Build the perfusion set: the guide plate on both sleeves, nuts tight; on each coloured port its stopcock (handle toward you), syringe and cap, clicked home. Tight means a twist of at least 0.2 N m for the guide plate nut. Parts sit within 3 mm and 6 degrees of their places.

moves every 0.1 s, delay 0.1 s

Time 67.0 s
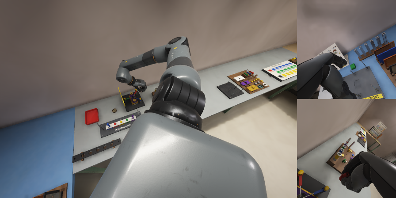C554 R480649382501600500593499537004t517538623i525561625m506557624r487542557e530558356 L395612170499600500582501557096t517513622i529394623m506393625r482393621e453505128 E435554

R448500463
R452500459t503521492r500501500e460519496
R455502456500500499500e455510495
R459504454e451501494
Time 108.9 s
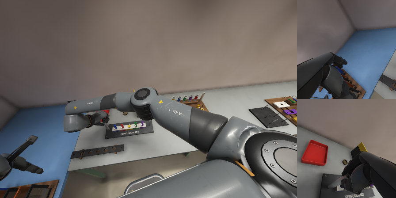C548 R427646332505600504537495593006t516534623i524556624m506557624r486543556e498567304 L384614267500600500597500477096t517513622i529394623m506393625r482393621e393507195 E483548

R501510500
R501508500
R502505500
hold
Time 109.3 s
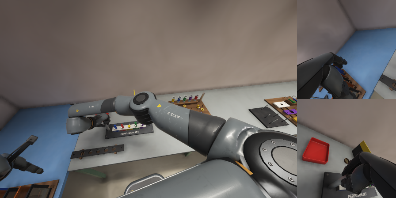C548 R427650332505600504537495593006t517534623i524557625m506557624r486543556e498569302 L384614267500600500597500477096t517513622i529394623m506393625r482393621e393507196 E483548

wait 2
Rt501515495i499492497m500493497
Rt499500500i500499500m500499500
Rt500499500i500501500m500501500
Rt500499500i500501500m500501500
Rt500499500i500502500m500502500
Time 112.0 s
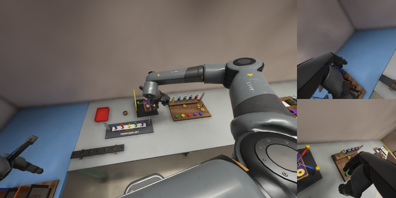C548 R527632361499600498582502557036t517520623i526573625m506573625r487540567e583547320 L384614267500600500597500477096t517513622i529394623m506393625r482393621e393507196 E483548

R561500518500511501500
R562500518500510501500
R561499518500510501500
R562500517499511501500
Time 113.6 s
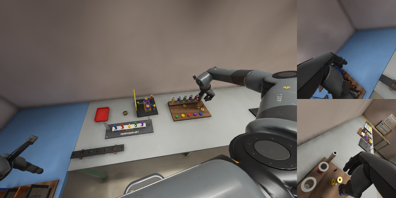C548 R606644384492600498599508514036t517521623i526573625m506573625r487540567e602550306 L384614267500600500597500477096t517513622i529394623m506393625r482393621e393507196 E483548

hold
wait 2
R499500501
R499501502
hold
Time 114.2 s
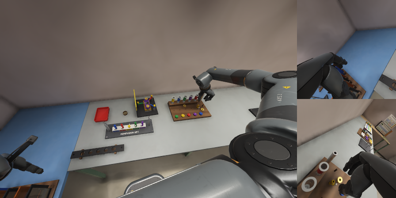C548 R605644385492600498599508514036t517521623i526573625m506573625r487540567e602550306 L384614267500600500597500477096t517513622i529394623m506393625r482393621e393507196 E483548

R499501500
hold
hold
R500505500500498500500t500503500i500496500m500497500
R500509500500495500500t500505500i499494500m500495500
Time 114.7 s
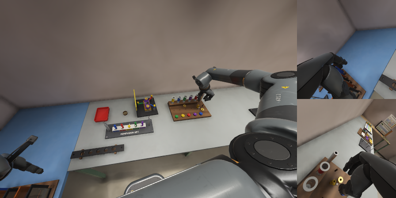C548 R605644385492600498599508515035t517521623i526573625m506573625r487540567e602551306 L384614267500600500597500477096t517513622i529394623m506393625r482393621e393507196 E483548

R500508500i499494500m500495500
R501506500t500504500m500496500
R501510499i500498499m500498499
R500516499t501512497i499493498m500494498r500500498
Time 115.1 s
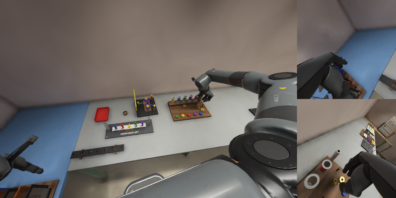C548 R605648385492600498598508519024t517526623i525566625m506567625r487540567e601552307 L384614267500600500597500477096t517513622i529394623m506393625r482393621e393507196 E483548

R500525500t500501500i500499500m500499500r500500501
R500531500t501509498i500496499m500495499r500500499
R500530499t500496502i500504501m500502501r500500501
R500525500501500500500t500496501
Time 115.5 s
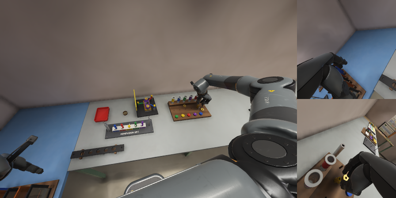C548 R605658385492600498598508519015t517532622i525563624m506564624r487540566e599558309 L384614267500600500597500477096t517513622i529394623m506393625r482393621e393507196 E483548

R500520500
R500515500
R500508500
hold
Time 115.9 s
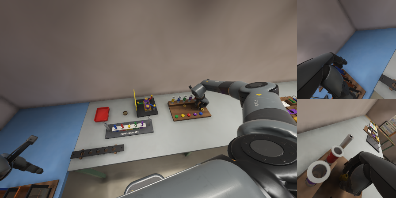C548 R605667385492600498598508519021t517528623i525566625m506566624r487540567e595564310 L384614267500600500597500477096t517513622i529394623m506393625r482393621e393507196 E483548

hold
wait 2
R500500500t500502500i500497500m500497500
Rt500505500i500495500m500495500
Ri499495500m500495500
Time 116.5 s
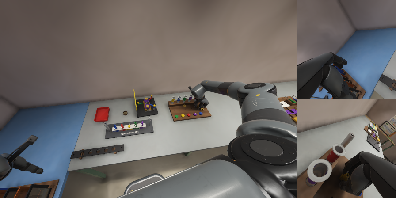C548 R605668385492600498598508519019t517529623i525564625m506564625r487540567e595564310 L384614267500600500597500477096t517513622i529394623m506393625r482393621e393507196 E483548

Rt500504500i499494500m500495500
Rt500504500m500496500
Ri500499500
Rt501508498i500495498m500496498r500500499
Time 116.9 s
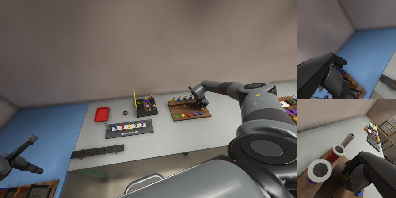C548 R605668385492600498598508519009t517533624i525559625m506559625r487540567e595564310 L384614267500600500597500477096t517513622i529394623m506393625r482393621e393507196 E483548

Rt503523490i499487494m500489494r500500497
R500498500t504534482i498480491m500483490
R499488500t504530485i498481492m500486492r500500497
R497475499t504531485i498478491m500484492r500500497
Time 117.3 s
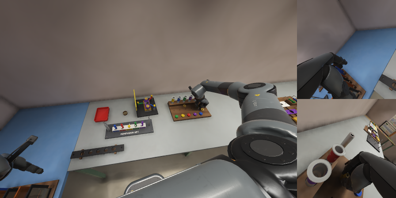C548 R605667385492600498598508519004t517538622i525560625m506557623r487540564e596563310 L384614267500600500597500477096t517513622i529394623m506393625r482393621e392507195 E483548

R492461498i498477490r500500497
R489452496t503525489i498479492m500487494r500500497
R479448493t503519492i499485494m500491495r500500497
R469449490t503518492
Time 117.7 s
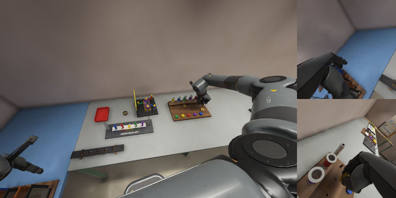C548 R601649384492600499598508519003t517538622i525560625m506556624r487540560e602551306 L384614267500600500597500477096t517513622i529394623m506393625r482393621e393507196 E483548

R459455486t502517493i499486494m500492496r500501498
R450462484499501499500t502516494i499485494m500493496r500501498e499480499
R444474482
R440484480t502518493i499485494m500492496r500501499
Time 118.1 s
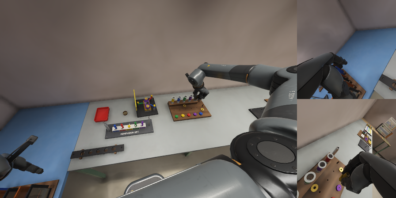C548 R583631378493600500598507518004t517537622i525559625m506556624r487541557e602542305 L384614267500600500597501477096t517513622i529394623m506393625r482393621e392507196 E483548

R438493479t502519493i499484494
R438498479499501499500t502521492m500491496r500501499
R438500479t503522491i499483493m500491495
R438500480t502519493i499484494m500492496
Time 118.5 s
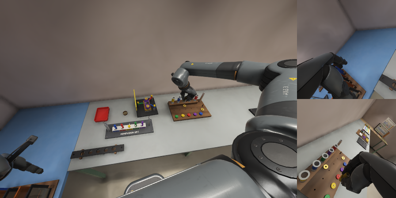C548 R556628368494600499598506517004t517537622i525559625m506556624r486542556e594545312 L384614267500600500597501477096t517513622i529394623m506393625r482393621e393507196 E483548

R438501479500500500500t502516494i499485494m500493496r500501500
R438500479500500499500t502512496i499487495m500495498
R438499479t502511496i499488495m500496498e460510521
R438500479500501500500i499488496e456510519
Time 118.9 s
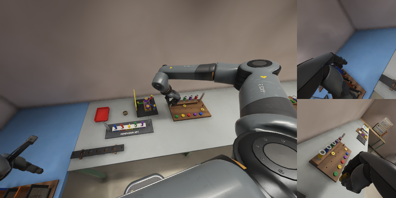C548 R529628359495600499598505517004t517536623i525559625m506556624r486543556e579550322 L384614267500600500597501477096t517513622i529394623m506393625r482393621e392507196 E483548

R438501480e451505517
R438501479500500499500t502516494i499487495m500494497e443497515
R439500480500500499500t502521492i499485494m500492496e440491511
R439502480t503523491i499483493m500491496e440493505
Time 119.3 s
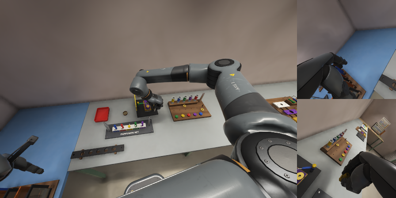C548 R503629350496600499599504516004t517536622i525559625m506556624r486543556e555549328 L384614267500600500597500477096t517513622i529394623m506393625r482393621e393507195 E483548

R440509480500501500500t503524490m500490495
R442518480t504523490m500491495
R448530482t503521491m500492496
R455538484501500501500t503519492i499484493m500493496
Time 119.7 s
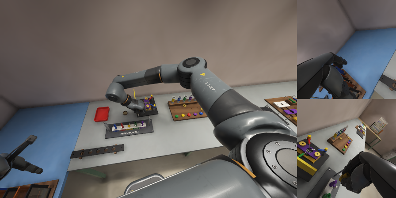C548 R477634341496600499599504515004t517537622i525559625m506556624r486543556e530555325 L384613267500600500597501477096t517513622i529394623m506393625r482393621e393507195 E483548

R467541488t503518493i499485494m500493497
R479540492t503517494m500494497
R489532497i499486494
R496523499t503517494
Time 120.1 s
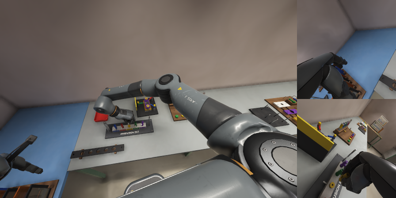C548 R464651336497600499599504514004t517536622i525559625m506556624r486543556e517566318 L384614267500600500597500477096t517513622i529394623m506393625r482393621e393507195 E483548

R500513500t503517494
hold
Rt503518493
Rt503519493i499485494m500493497
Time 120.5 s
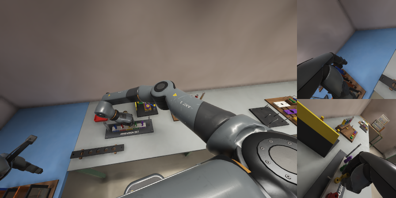C548 R463655336496600499599504514004t517536623i525559625m506556624r486543556e516568317 L384613267500600500597500477096t517513622i529394623m506393625r482393621e393507195 E483548

R500500500500499499500t503520492
R499503501500497495500t503521491i499484493m500493496
R498506502500495492500t503521492
R498507501501495493500t503520492
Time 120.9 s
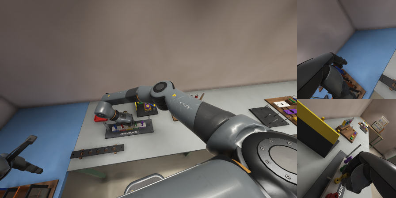C548 R463656336501600499598500517004t517537622i525559625m506556624r486543556e512569314 L384613267500600500597501477096t517513622i529394623m506393625r482393621e393507195 E483548

R499507500501497495500
R500508500
R500508500
R500509500
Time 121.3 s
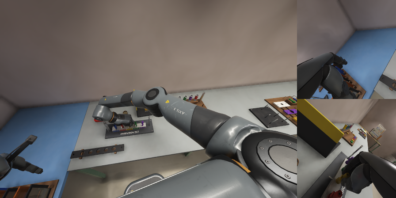C548 R463659337507600500598493521004t517536622i525559625m506556623r486543556e509571311 L384614267500600500597500477096t517513622i529394623m506393625r482393621e393507196 E483548

R499511501t504523491i499483493m500492497
R499510501t504524490i499482493
Rt504526489i499484494m500489495
Rt504525489
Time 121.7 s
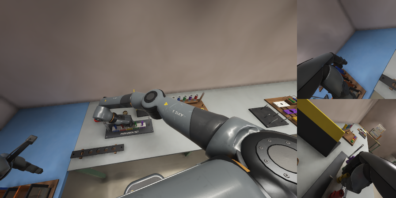C548 R463661337507600500598493521004t516537622i525559625m506556623r486543556e507573310 L384614267500600501597501477096t517513622i529394623m506393625r482393621e393507196 E483548

Rt504524490i499484494
Rt504522491i499485494m500490495
R499508501t503521491
R499511501t503520492i499486495m500491496e500510494
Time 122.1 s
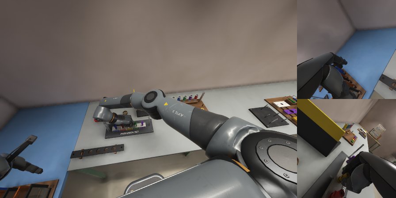C548 R463661337507600500598493521004t516537622i525559625m506556623r486543556e507573310 L384613267500600501597501477096t517513622i529394623m506393625r482393621e393507196 E483548

R499513501e500512493
R500515501499499501500t504522491e499511494
R500515501t504523490i499484494m500490495
R500515501
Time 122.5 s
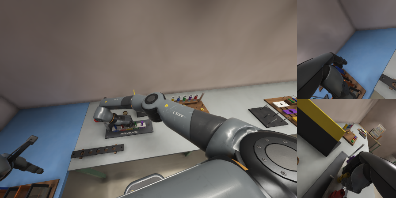C547 R463662338507600500597493521004t516537622i525560625m506556623r486543556e507576310 L384614267500600501597501477096t517513622i529394623m506393625r482393621e392508197 E483548

Rt504525489i499483493m500488495
Rt504528486i498481492m500487494
R500514501t505530485i498480492m500486494
R500510501
R501506500t505531484i498479491m500485493
R502502500t505530485
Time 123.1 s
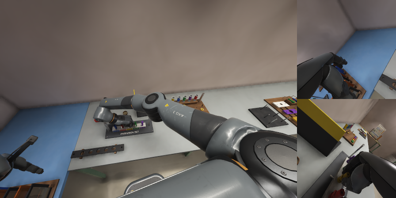C548 R463662338507600500597493521003t516538622i525560625m506556623r486543556e508575310 L384614267500600501597501477096t517513622i529394623m506393625r482393621e392508197 E483548

R502498500t505529486i498481492m500487494
Rt505527487i499483493m500488494
Rt504525489i499484494m500490495
Rt504520492i499487495m500492496
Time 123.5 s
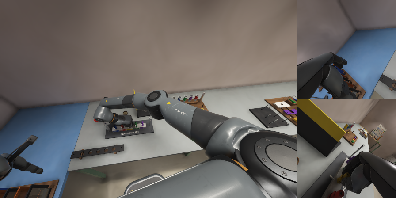C548 R464661336507600500597493522003t516537622i525559625m506555623r486543556e510574310 L384614267500600500597500477096t517513622i529394623m506393625r482393621e393507195 E483548

Rt503519492
Rt502515494i499490496m500494497
Rt501505498i500497499m500498499
Rt499500500i500501500m500501500
Rt500499500i500501500m500501500
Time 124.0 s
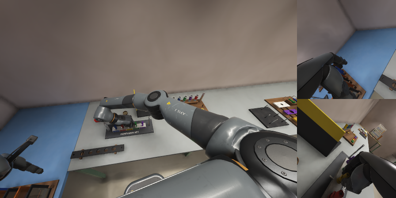C548 R464661337507600500597493522006t516535622i525560625m506556623r486543556e510574310 L384614267500600500597500477096t517513622i529394623m506393625r482393621e393507196 E483548

Rt500499500i500502500m500502500
Rt500499500i500502500m500502500
R500498500t500495500i501506500m500506500r500499502
R501488500t500493501m500507501r500499505
R503476501t501495501i500503500r500499505
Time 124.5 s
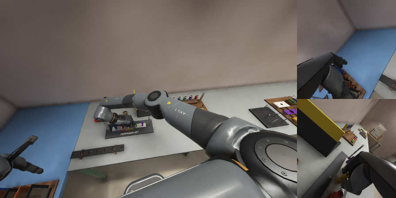C548 R464660336507600500597494522015t516531623i525565625m506561623r486543557e510574311 L384614267500600500597500477096t517513622i529394623m506393625r482393621e393507196 E483548

R510466505m500503501r500499505
R519460509500499500500r500499505
R531459515500497500500m500501500r500499504e534462526
R543463519499496500500r500499503e538453524
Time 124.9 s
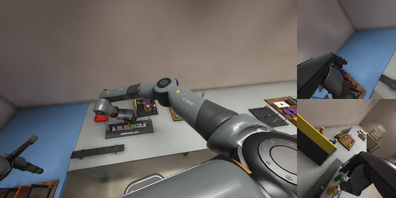C548 R471643340506600501597494524022t517527624i525566625m506565624r487541565e522561322 L384614267500600500597500477096t517513622i529394623m506393625r482393621e393507196 E483548

R552472522499496499500e545460519
R556480524499496499500
R558490525499496500500
R559496525499495500500
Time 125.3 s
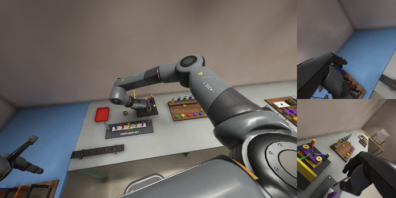C548 R494633350506600501595494530022t517527624i525566625m506566624r487540566e543547328 L384614267500600500597500477096t517513622i529394623m506393625r482393621e393507196 E483548

R559499526499495500500
R558500526499495500500
R558500525499495500500
R558500524499495500500
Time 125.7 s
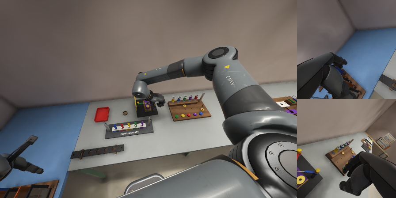C548 R520633362505600500592495538022t517527624i525566625m506566624r487540566e564541326 L384614267500600500597500477096t517513622i529394623m506393625r482393621e393507196 E483548

R558500525500496500500e543495487
R558500525500496500500
R559500526500495500500
R558500526500495501500
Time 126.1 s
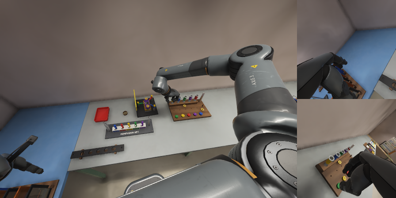C548 R545633373505600500589495545022t517527624i525566625m506566624r487540566e581538320 L384614267500600500597500477096t517513622i529394623m506393625r482393621e393507196 E483548

R558500525500495501500
R558501525500495500500
R558501525500495500500
R558500525500495501500
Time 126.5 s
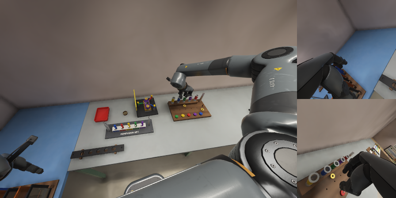C548 R570633384505600500586496551022t517527624i525566625m506566624r487540566e593538313 L384614267500600500597500477096t517513622i529394623m506393625r482393621e393507196 E483548

R558500525500495501500
R557500526500495500500
R557502526500495500500
R554504525500496501500e501508500
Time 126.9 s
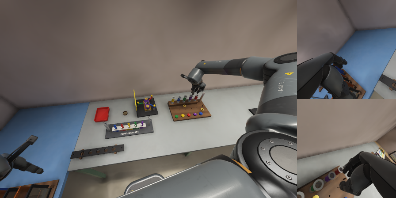C548 R595634395504600499582497558022t517527624i525566625m506566624r487540566e598540309 L384614267500600500597500477096t517513622i529394623m506393625r482393621e393507196 E483548

R548505522501496501500
R540506519501496500500
R528509512
R517509508501498500500
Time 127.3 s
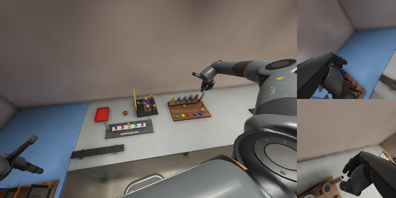C548 R612636403504600499579497562022t517527624i525566625m506566624r487540566e597544310 L384614267500600500597500477096t517513622i529394623m506393625r482393621e393507196 E483548

R507506504
hold
hold
R499500500
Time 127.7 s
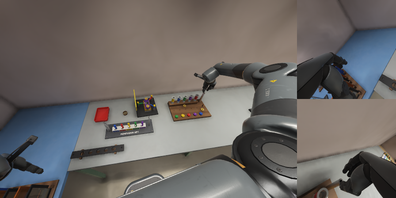C548 R615638404504600500578497563022t517527624i525566625m506566624r487540566e597547311 L384614267500600500597500477096t517513622i529394623m506393625r482393621e393507196 E483548

R500501500t500498500i500502500m500503500
R499505499t500493500i501507500m500507500
R498508497500501500500
R499507497
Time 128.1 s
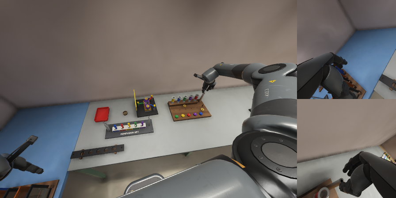C548 R615640404504600500578497562033t517522624i526572625m506571624r487540566e596548311 L384614267500600500597500477096t517513622i529394623m506393625r482393621e393507196 E483548

R500503499
R500501500
R500501500
hold
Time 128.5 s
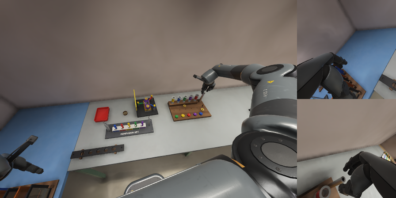C548 R615641403504600500578497562035t517521624i526573625m506573624r487540566e596548311 L384614267500600500597500477096t517513622i529394623m506393625r482393621e393507196 E483548

R500502500
R500507500
R500513499
R500515500
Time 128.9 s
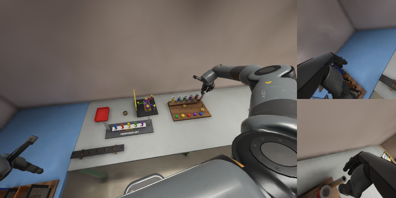C548 R615643403504600500578497562035t517521624i526573625m506573624r487540566e596549312 L384614267500600500597500477096t517513622i529394623m506393625r482393621e393507196 E483548

R500514500
R500509500
hold
hold
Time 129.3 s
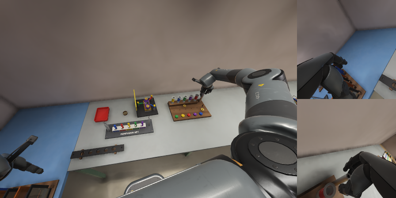C548 R615648403504600500578497562035t517521624i526573625m506573624r487540566e594553313 L384614267500600500597500477096t517513622i529394623m506393625r482393621e393507196 E483548

hold
Rt500506500i499494500m500495500
hold
Rt500506500i499493500m500495500
Rt500504500i499493499m500495500
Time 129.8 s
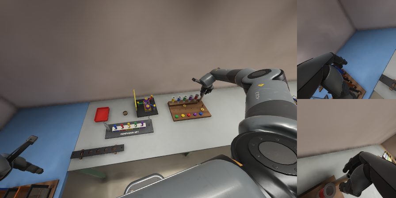C548 R615648403504600500578497562024t517526624i525567625m506568624r487540566e594553313 L384614267500600500597500477096t517513622i529394623m506393625r482393621e393507196 E483548

Rt500504500i499493499m500495500
Rt500504500i499494500m500495500
Rt500504500i500496500m500495500
Rt500504500i500495500m500495500
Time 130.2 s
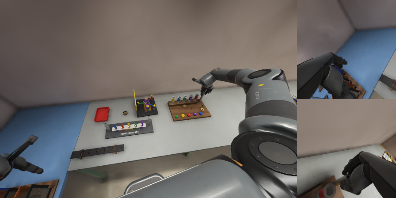C548 R615648403504600500578497562013t517531624i525559625m506562625r487540566e594553313 L384614267500600500597500477096t517513622i529394623m506393625r482393621e393507196 E483548

Rt500505500i500495500m500495500
Rt500499500i500497500m500501500
Rt501512496i500495498m500495497r500500499
Rt503524490i499490495m500489494r500500497
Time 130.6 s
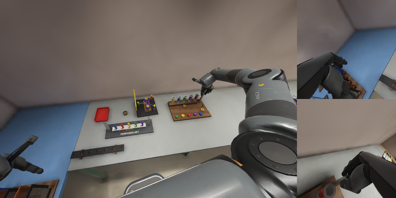C548 R615648404504600500578497562011t517531624i524557625m506560625r487540566e594553313 L384614267500600500597500477096t517513622i529394623m506393625r482393621e393507196 E483548

Rt503525490i499490495
Rt502521492i499490496r500500497
R500493499r500500497
R500482499i499489496m500489495r500500497
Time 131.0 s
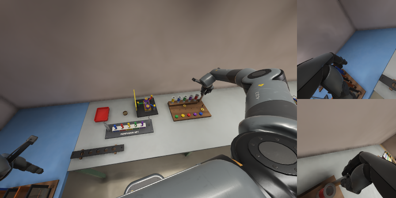C548 R615647403504600500578497562007t517534623i524557624m506560624r487540562e594552312 L384614267500600500597500477096t517513622i529394623m506393625r482393621e393507196 E483548

R498469499t502521492r500500497
R495458498
R487451494t503524490i499488495m500487494r500501497
R477449488499500500500t504527489i499486494m500486493
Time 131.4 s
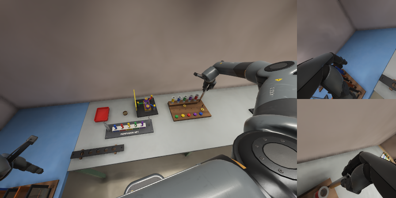C548 R612630402504600500578497562007t517534623i524557624m506560624r487541559e599541308 L384614267500600500597500477096t517513622i529394623m506393625r482393621e392507196 E483548

R466453482t504529487i499485493m500485492
R457460478m500485493r500501499
R450471475i499486494
R446482473r500501499
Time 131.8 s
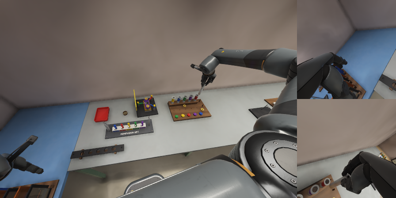C548 R595613393504600500578496562006t516535623i524556624m506560624r487542557e604531301 L384614267500600500597500477096t517513622i529394623m506393625r482393621e393507196 E483548

R444490472e498491499
R442496471e493492505
R441500470
R442501470
